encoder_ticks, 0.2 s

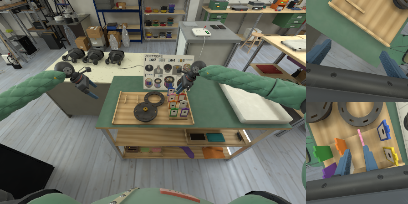R joints 68 51 -81 104 -92 64 -34, 764 -173 163, 4 42 -91, 99 -12 -1, 28. L joints 38 66 -43 109 -94 73 -36, 723 391 194, 16 -41 -90, -93 -37 0, 110. Torso joints 886. Base. Head 0 48. Camera 143 2 743, 66 0 -75, 1 -100 0
2827,2624,1126,3234,1007,2781,1663,28,2485,2793,1563,3284,980,2877,1639,110,886,0,0,2048,2052,2593

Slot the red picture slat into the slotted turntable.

2809,2635,1136,3187,1053,2786,1527,28,2485,2794,1563,3285,980,2876,1639,110,886,0,0,2048,2052,2593
